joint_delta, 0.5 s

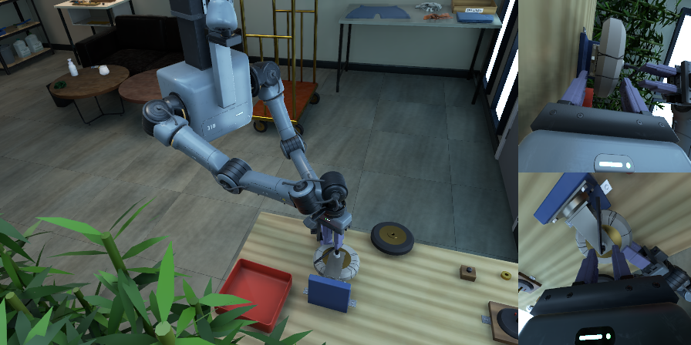R joints 60 -15 6 48 -40 -109 -44, 675 -64 167, 5 2 -100, -100 -4 -5, 28. L joints 16 9 -30 79 -13 5 -75, 629 -31 70, 75 -66 0, 0 0 100, 60. Torso joints 436. Base. Camera 1129 -689 1014, -62 50 -60, 66 75 -7

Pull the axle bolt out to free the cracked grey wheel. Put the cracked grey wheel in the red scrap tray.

R545516431358590587537500 L511487498483506498499500 B500500500
